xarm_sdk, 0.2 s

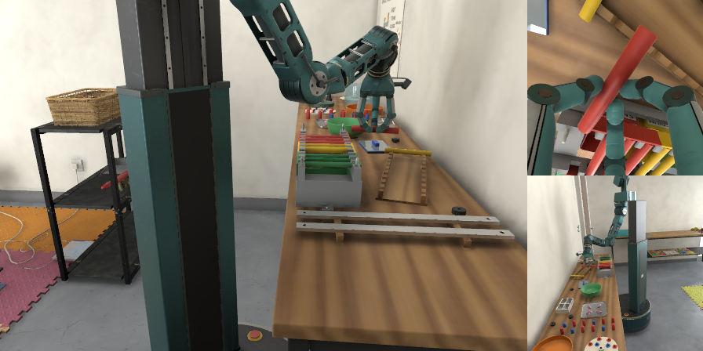R 109 492 106, 2 -1 -100, 51 -86 2, 17, tips 0 -22 153, 12 7 150, -12 7 150. Base. Camera 679 -504 355, -67 66 -33, 70 71 -1
arm.set_servo_cartesian([109.2, 492.5, 105.5, 178.9, -0.5, 30.4])
arm.set_gripper_position(97)
arm.move_thumb(0.0, -22.1, 153.1)
arm.move_index(12.3, 7.1, 149.7)
arm.move_middle(-12.0, 7.0, 149.6)
base.move(0.0, 0.0, 0.0)

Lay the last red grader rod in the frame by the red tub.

arm.set_servo_cartesian([64.1, 455.7, 123.9, 172.9, 0.1, 34.0])
arm.set_gripper_position(14)
arm.move_thumb(0.0, -8.5, 147.6)
arm.move_index(5.2, 3.4, 145.9)
arm.move_middle(-3.5, 2.4, 145.0)
base.move(-0.3, 0.0, 0.0)
